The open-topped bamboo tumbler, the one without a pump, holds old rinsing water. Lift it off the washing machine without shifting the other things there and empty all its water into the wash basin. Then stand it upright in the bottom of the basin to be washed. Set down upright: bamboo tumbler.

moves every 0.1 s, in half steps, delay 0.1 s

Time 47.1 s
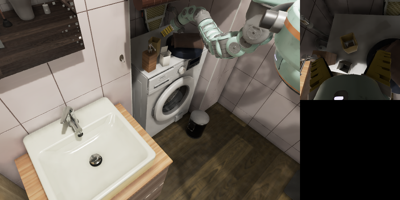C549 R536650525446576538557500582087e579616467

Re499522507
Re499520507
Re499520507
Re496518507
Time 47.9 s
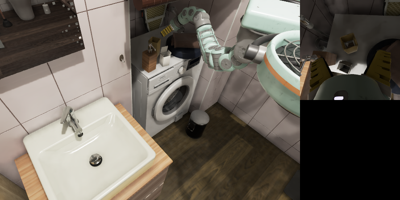C549 R536650525446575538557500582087e578625469

Re493512504
Re493514504
Re492514506
Re493512504
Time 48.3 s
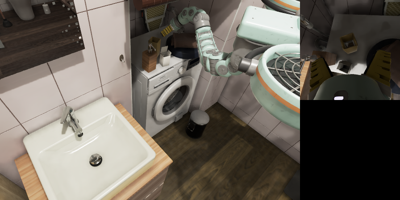C549 R536650525446575538558500582087e577627470

Re493508504
R499500501e494508503
Re494508506
Re496506501
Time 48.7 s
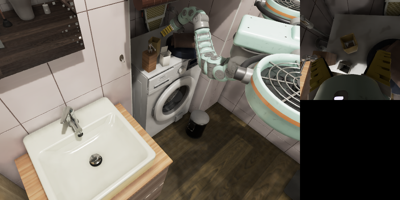C549 R536650525446576538557500582087e576630471

R500500500
Re497504500
R500502500
hold
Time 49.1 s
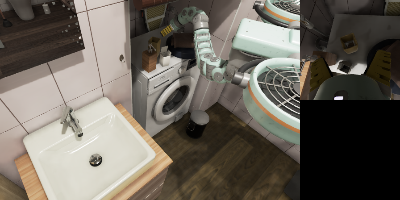C549 R535650525446575538557500582087e575630471

hold
hold
R497504503500498500500
R492508506
R483514511500496500500
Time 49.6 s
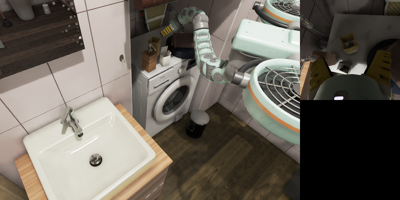C549 R535650525446575537557500582087e575630471

R475522517501494501500
R470534521
R472544523501498501500
R476546519
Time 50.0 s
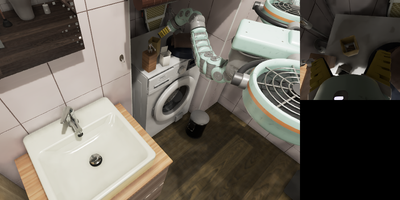C549 R531654528445575536555500584087e571631473

R482540513
R489528509
R494520506
hold
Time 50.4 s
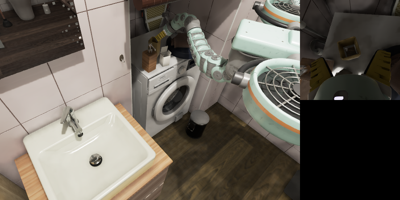C549 R527663531444575536554500584087e568633474

R499502501
hold
hold
hold
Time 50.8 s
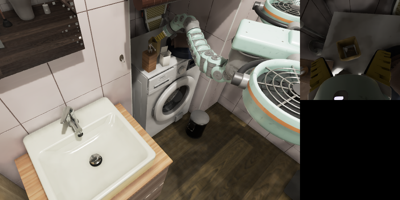C549 R527663531444575536554500584087e568633474

R499506501
R497512503
R494524503500502500500
R490530504500504500500
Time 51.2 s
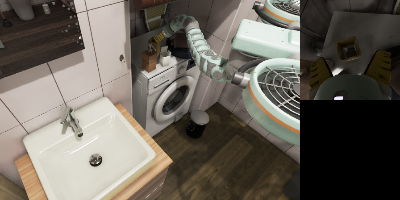C549 R526665532444575536555500584087e568634474

R489536503
R489532503500502500500
R493530504
R493528504
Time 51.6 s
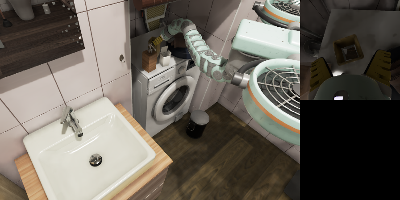C549 R524672533445575537556500583087e566636474

R494522506
R496516504
R499508501
R500504500
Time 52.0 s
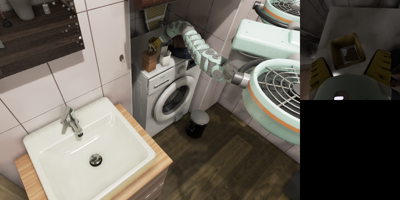C549 R523676533445575537556500583087e565636475

hold
R500500500500500500460
R500500500500500500460
R500500500500500500460
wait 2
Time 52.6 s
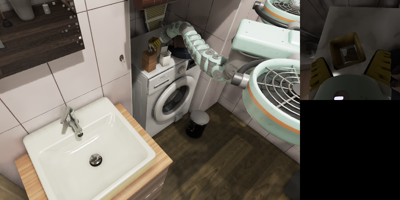C549 R523676533445575537556500583087e565636475

R500500500500500500460
R500500500500500500460
R500500500500500500460
R500500500500500500490
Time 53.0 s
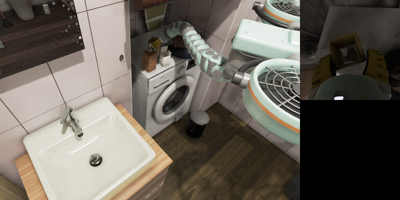C549 R523676534445575537556500583067e565636475

R500500500500500500490
R500502497500500500490
hold
R500502500
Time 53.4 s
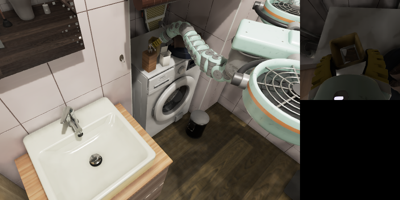C549 R523675533445575538556499583066e565637475

hold
hold
hold
hold
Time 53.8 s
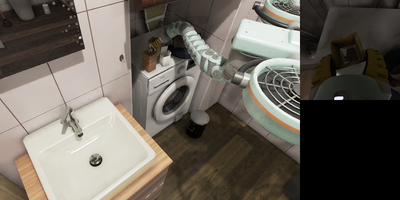C549 R523675533445575538556499583066e565637475

R500498500
R500488500e499482501
R500470500e499464501
R499448501e500450500
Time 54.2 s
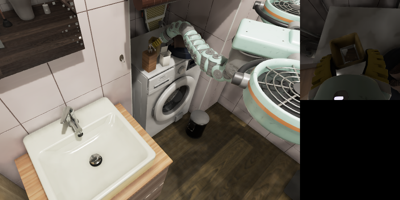C549 R523674533445575537556500583066e565633475

R497436503e500446500
R500434500e500444500
R500440500e500446500
R500446500e500450500
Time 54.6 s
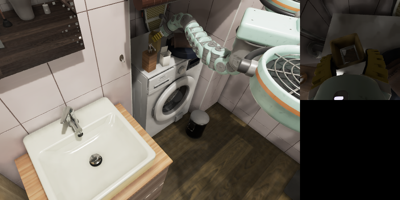C549 R523663533445575537556500583066e565625475

R499448501e500450500
R500450500e500454500
R499460501e501458501
R500476500e501472501
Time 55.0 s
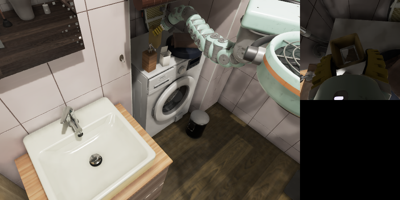C549 R523653533445575537556500583066e565615475

Re500488500
hold
hold
hold
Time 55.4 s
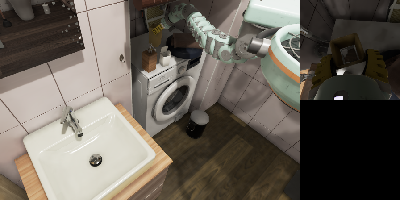C549 R523651533445575537556500583066e565612474

hold
R500488500
R500478500500498500500
R500458497503496500500
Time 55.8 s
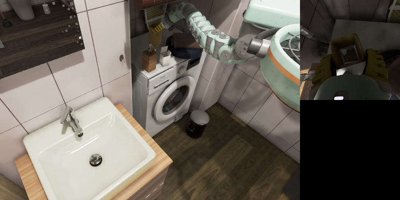C549 R523650533445575537556500583066e565611474

R503444491504494499500
R511434483504492499500
R520436472501490499500
R529446453500488497500
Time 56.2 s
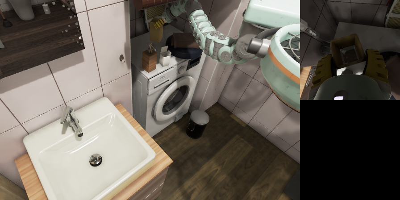C549 R525638530444575536552497586066e567609473

R536458435499486496490
R541478419497484494500
R540490411497482494500
R539502404497482494500
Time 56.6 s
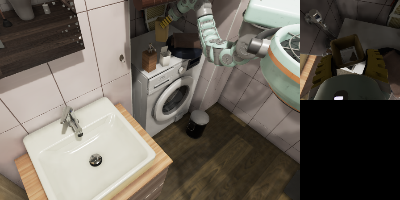C549 R532632517444576532544495590066e576613470

R538510397497482494500e586518473
R530522390497480494500
R522528387497480497500
R511532387496480499500
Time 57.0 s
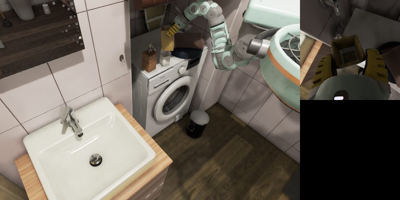C549 R539636493443579524531494595065e596618463

R499534387497480500500
R482532390499482501500
R468532393499482501500
R450530400497482500500
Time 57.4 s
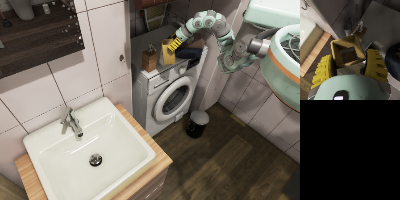C549 R537642474442579517520494598065e601622458

R436530408497482500500e453514479
R425526417499486501500e440508481
R419524420500488500500e428512479
R417522418500492500500e416520474
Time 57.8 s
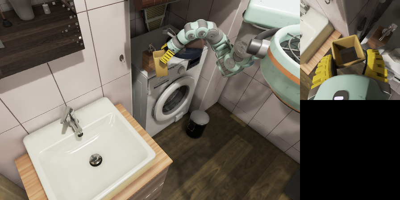C549 R524649456440580510509495599065e593625453

R419520417500494500500e419518468
R425518414e421510464
R429516410e423506458
R433514406500502500500e423508450
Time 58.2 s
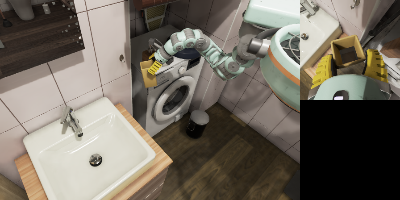C549 R508653439440580507506495600065e577629447

R437512401500504500500
R440510399500506500500
R441508397500508503500
R441508397500508503500
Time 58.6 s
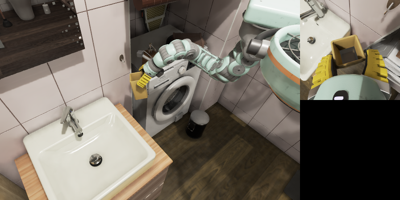C549 R495656416440580509509495599065e558631432

R444508400500510500500
R446506396500510500500
R446504396500512500500
R450506397501512501500e450512380
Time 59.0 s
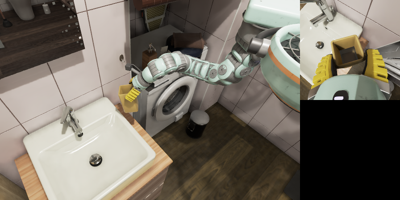C549 R485658398441580512514495599065e547632418

R453508403501512501500
R461510414501510501500
R467508431501508501500
R477508452501506501490
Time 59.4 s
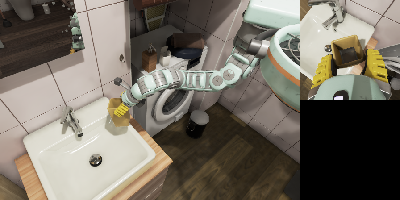C549 R476661378442579518522495597065e538633390

R487508470
R493502484499502501500
hold
hold
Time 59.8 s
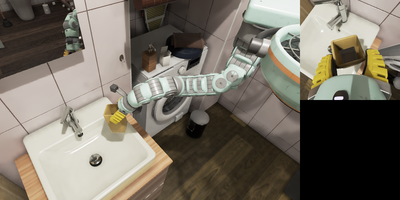C549 R474662374442579518524495597065e537633385

hold
hold
R500498500
hold
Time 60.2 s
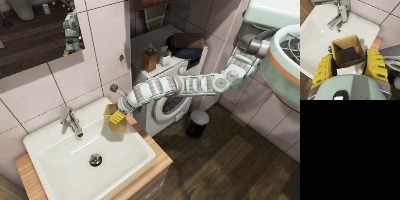C549 R474662374442579518524495597065e537633385

hold
hold
R497502494499502499500
R494508486496502499500
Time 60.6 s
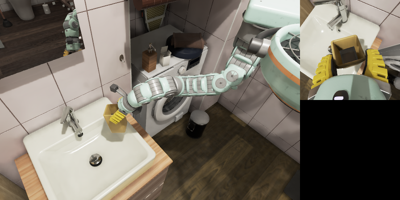C549 R474662374442579518524495597065e537633385

R490518470487504499500
R487528462479506496500
R486534455470508493500
R483530452465508493500
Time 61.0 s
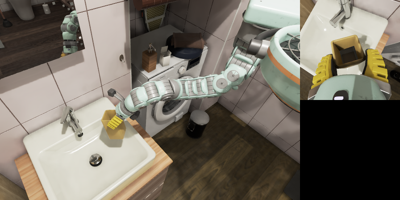C549 R472667368445583512528505596065e536634381

R484532456460510492500
R486532460459508493500
R488534466459508493500
R490532470458508495500
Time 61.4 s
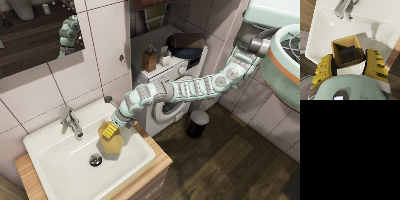C549 R468674359449586490534531589065e533635379

R494534472458508492500
R494534475458508495500
R497530475459508496500
R496528479460508497500
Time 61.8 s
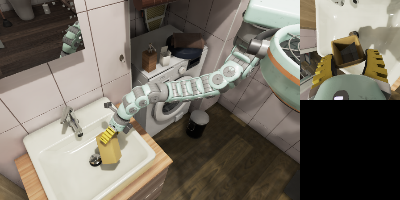C549 R467681354451583471540550577065e532638381

R498526482462508496500
R497520486466508497500
R500516489469508497500
R500512492470508496500
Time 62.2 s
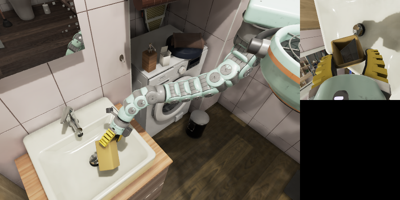C549 R466686351451575455545566561065e532643385

R500512494472508495500
R500508494473506496500
R499506496476508496500
R500504497476508496500
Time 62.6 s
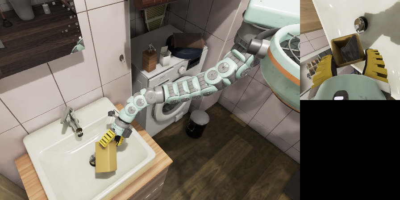C549 R466689350451566444550574544065e532647388

R500502497476508496500
R501502499475506494500
R504502499476506493500
R503500500476506493500
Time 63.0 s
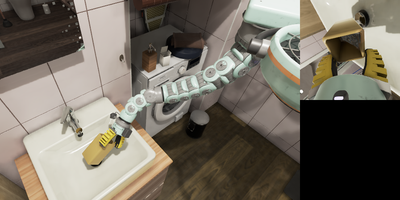C549 R466689350451559437555578530064e532649390

R503500500477506492490
R506502500477506492460
R506500500482506493460
R504502501491502497460
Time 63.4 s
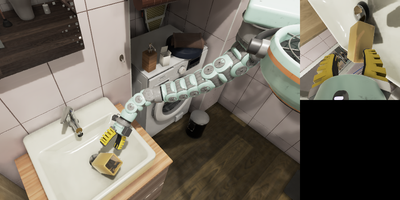C549 R467689350451551430561578514055e532651393

R501500499499500499460
R499498499500500500460
R500500500500500500460
R501502501
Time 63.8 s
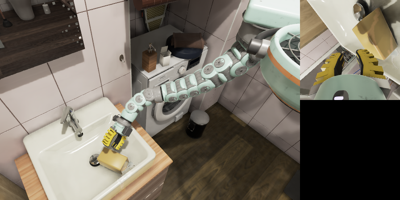C549 R467689349451550429561578513023e532651393

hold
R500500500
hold
hold
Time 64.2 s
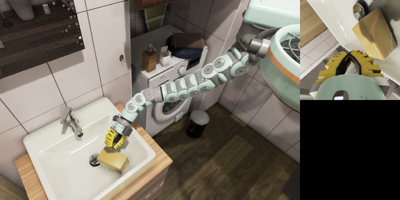C549 R467689350451550429561578513000e532651394

hold
hold
hold
hold
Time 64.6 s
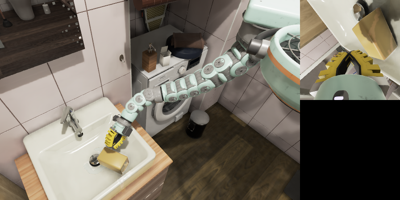C549 R467689349451550429561578513000e532651393

hold
hold
hold
hold
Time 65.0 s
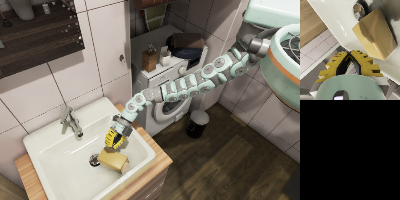C549 R467689349451550429561578513000e532651394

hold
hold
hold
hold
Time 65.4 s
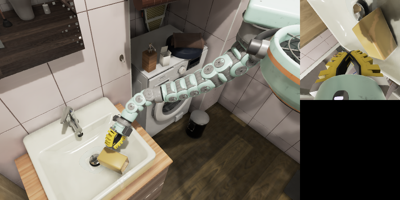C549 R467689349451550429561578513000e532651394

hold
hold
hold
hold
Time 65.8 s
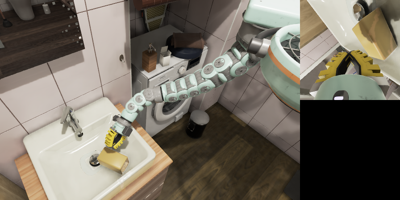C549 R467689349451550429561578513000e532651394

hold
hold
hold
hold
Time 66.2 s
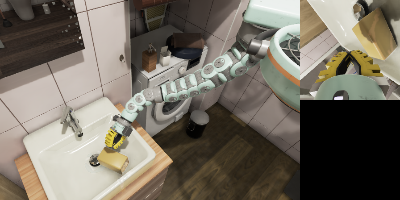C549 R467689349451550429561578513000e532651394

hold
hold
hold
hold
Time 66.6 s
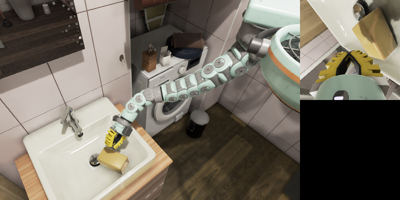C549 R467689349451550429561578513000e532651394

hold
hold
hold
hold
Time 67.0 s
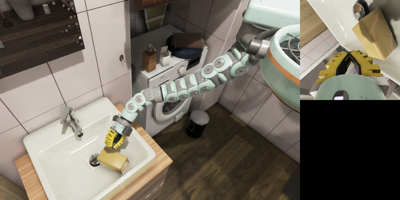C549 R467689349451550429561578513000e532651394

hold
hold
hold
hold
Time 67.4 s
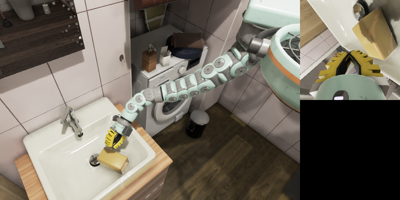C549 R467689349451550429561578513000e532651394

hold
hold
hold
hold
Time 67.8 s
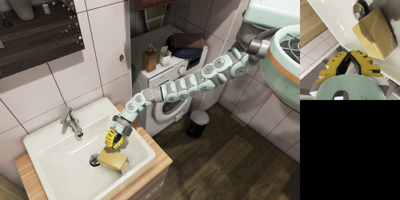C549 R467689349451550429561578513000e532651394

hold
hold
hold
hold
